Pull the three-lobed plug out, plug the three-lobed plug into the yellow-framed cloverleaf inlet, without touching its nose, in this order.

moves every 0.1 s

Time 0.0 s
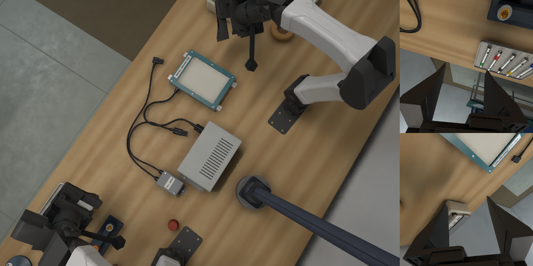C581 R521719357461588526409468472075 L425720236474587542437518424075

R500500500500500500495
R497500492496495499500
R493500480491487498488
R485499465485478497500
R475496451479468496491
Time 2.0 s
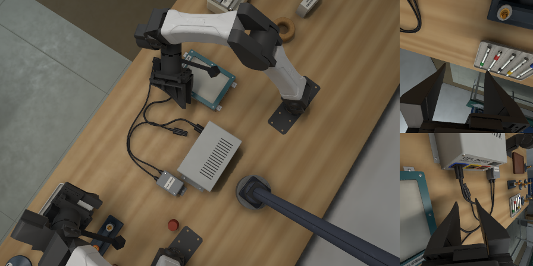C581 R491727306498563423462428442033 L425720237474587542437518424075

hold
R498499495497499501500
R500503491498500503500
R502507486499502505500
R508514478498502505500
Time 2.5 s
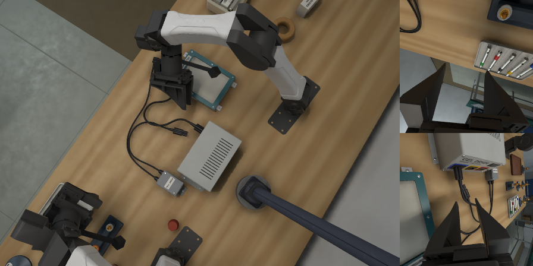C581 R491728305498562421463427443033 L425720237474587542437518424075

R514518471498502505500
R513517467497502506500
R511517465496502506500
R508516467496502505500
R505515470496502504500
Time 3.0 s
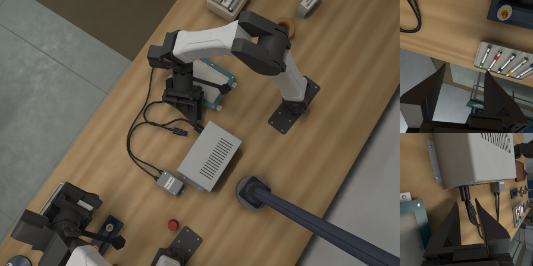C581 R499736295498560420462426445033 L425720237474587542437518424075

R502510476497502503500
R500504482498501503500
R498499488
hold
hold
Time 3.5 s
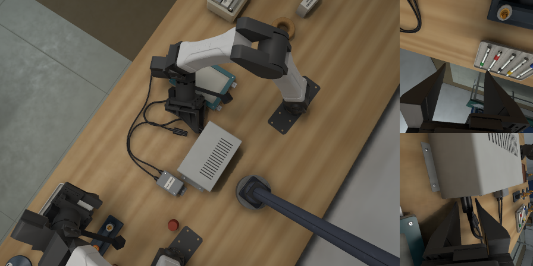C581 R500739290498559419462425446033 L425720237474587542437518424075

R498494496498501503467
R499494496
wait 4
R488495502500502508500
R476495508501503514500
R464494514502504520500
R452493519503505526500
R441491525504506532500
R430488532505507538500
R418485538507508544500
R409483544508509549500
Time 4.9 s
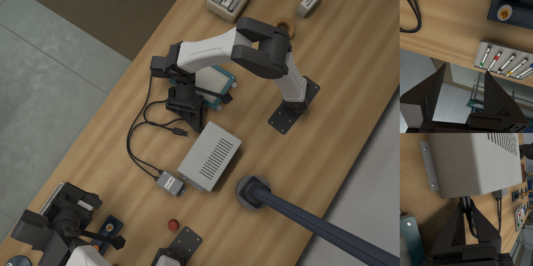C581 R499739291496559419462424447017 L425720237474587542437518424075

R407482545508509550500
hold
hold
hold
hold
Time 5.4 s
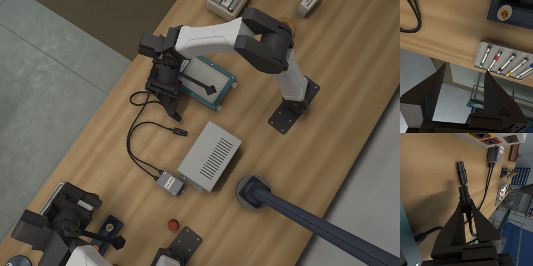C581 R478737302468558425487419443017 L425720237474587542437518424075

hold
hold
hold
R496494495499500500500
R500498490498500495500
R503502485497500489500
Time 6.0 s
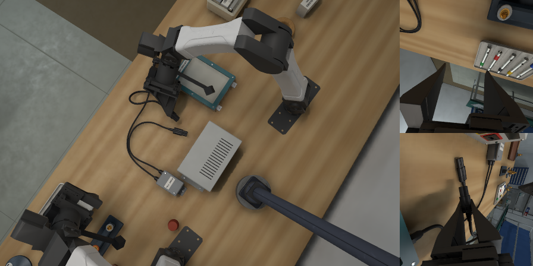C581 R477737302467557425488419443017 L425720237474587542437518424075

R507505480497499484500
R510505473494498479500
R511505468493497477500
R513505467492496476500
R514503468492496477500
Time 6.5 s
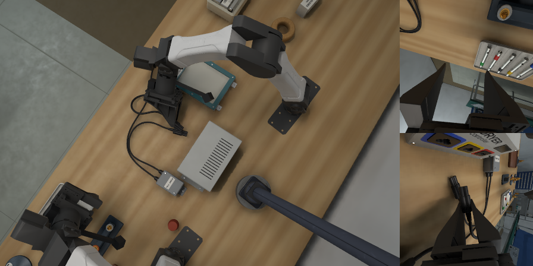C581 R480739294479558421476419446017 L425720237474587542437518424075

R513501472493496479500
R511499477494497483500
R512495480495498489500
R512492483496498495500
R512492486497498498500
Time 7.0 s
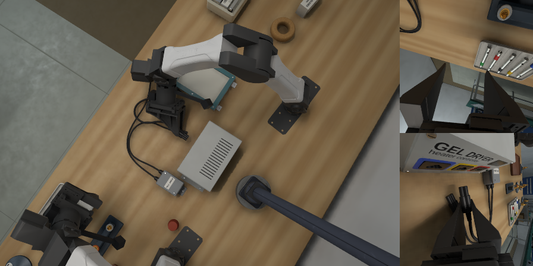C581 R484739287493558419465422448017 L425720237474587542437518424075

R514494488498498499500
hold
hold
hold
hold
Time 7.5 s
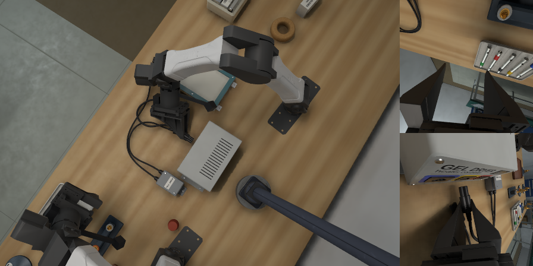C581 R488740285496557418464423448017 L425720237474587542437518424075

hold
R500492496
R500492495
R502491493499499502500
R504490491499498503500
R505489490
R505489490499497503500
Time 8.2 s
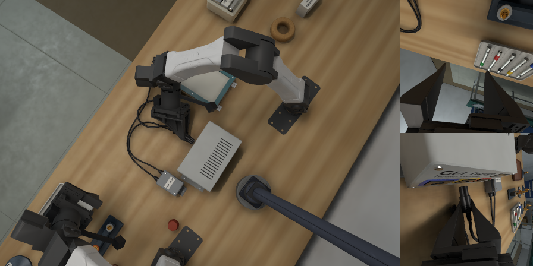C581 R489740284497557418464423447017 L425720237474587542437518424075

R505490491
R505491492499498502500
R511492490499497499500
R516492488498497497500
R515492488498497496500
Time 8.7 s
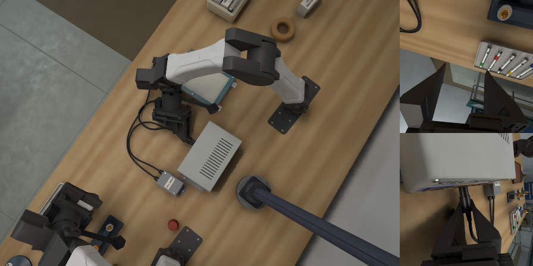C581 R490739282498557418465423447017 L425720237474587542437518424075

hold
R512493492
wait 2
R525493487498497490500
R538492482497496483500
R552491478497495477500
R564489474496494470500
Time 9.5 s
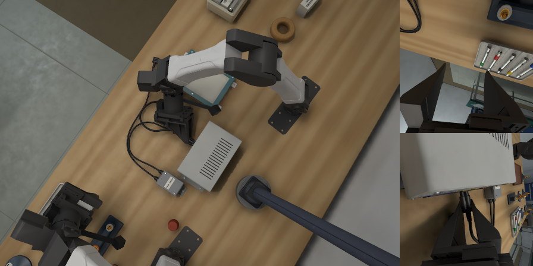C581 R493739281500557418464423447017 L425720237474587542437518424075

R574486472496493464500
R585483470496492457500
R596480467496491449500
R603476465496490445500
R597477468496490447500
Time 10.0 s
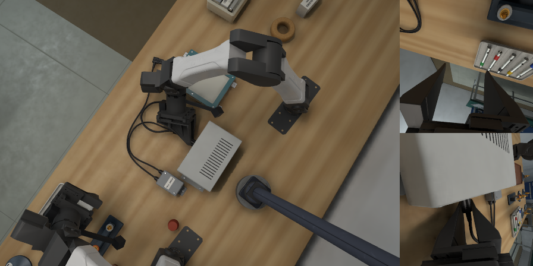C581 R495739279500557418463424447017 L425720237474587542437518424075

R589480471496491452500
R576484476496492459500
R561488480497494467500
R546492486498495475500
R532495491499497483500
R516497496500498491500
R501499502501500498500
R487499509502502505500
R474499515503503512500
R471499516503504513500
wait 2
R487497504502501507500
R498496497500499502513
R500496496500499501500
R501496496
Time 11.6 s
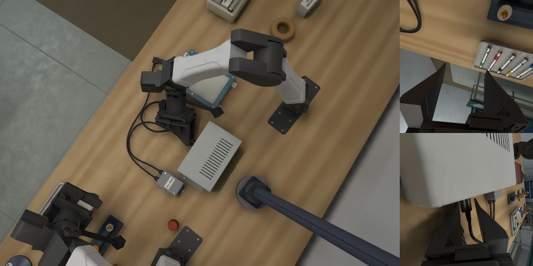C581 R493739281496558418464423447030 L425720237474587542437518424075

hold
R501496498
R503493504500499499500
R505490511501498497500
R506482519501498496500
R504474527501497496540
R499466535501498496540
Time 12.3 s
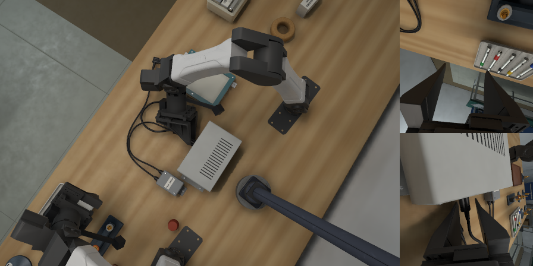C581 R494737282499557418463424447032 L425720237474587542437518424075

R497460538500499496531
R495458537500499496500
R494459533500499496500
R493466526501499497500
R493474520501499498500
